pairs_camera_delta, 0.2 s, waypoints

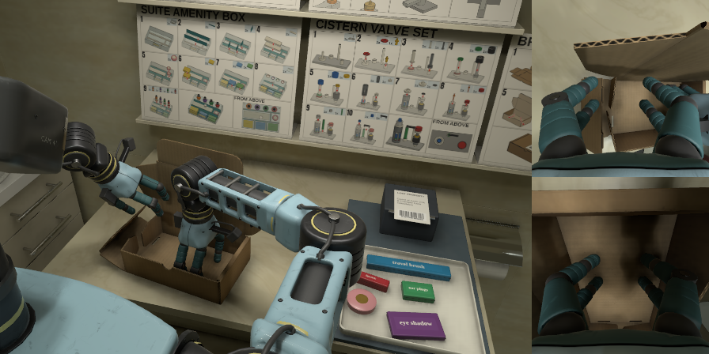R -135 186 940, -2 84 55, -38 50 -78, 52, tips 18 -34 131, 19 34 131, -19 34 131, -19 -34 131. L -256 57 965, 37 50 78, 90 2 -43, 58, tips 19 37 131, 19 -37 131, -19 -40 131, -19 37 131. Base. Camera 690, 2 -84 -55

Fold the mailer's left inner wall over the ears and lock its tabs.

R: position x=+1 y=+9 z=+6 rotation rx=+0.1 ry=+0.0 rz=-0.1 grip=+5 thumb thumb_x=+1 thumb_y=+0 thumb_z=+0 index index_x=+0 index_y=+4 index_z=+1 middle middle_x=+0 middle_y=-3 middle_z=+0 ring ring_x=+0 ring_y=-2 ring_z=+0 | L: position x=-3 y=-8 z=+0 rotation rx=-4.9 ry=+1.7 rz=-1.5 thumb thumb_x=+0 thumb_y=+0 thumb_z=+0 index index_x=+0 index_y=+0 index_z=+0 middle middle_x=+0 middle_y=+2 middle_z=+0 ring ring_x=+0 ring_y=+0 ring_z=+0 | base forward=+0 left=+0 turn_left=+0.0
